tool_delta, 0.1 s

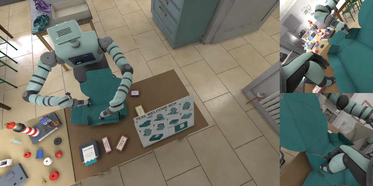R -450 1031 434, 1 99 16, 99 -4 13, 0, tips 14 32 104, 19 42 106, 4 42 105. L -270 964 306, -3 100 -1, 94 3 33, 35, tips 13 -16 104, 18 -63 105, 4 -64 105. Base. Camera 1878, -3 89 45, 100 4 0

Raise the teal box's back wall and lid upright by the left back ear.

R500500500t501518492i498487494m500495497 L515455507505499503501t501501500i500500500m500500500 B500500500
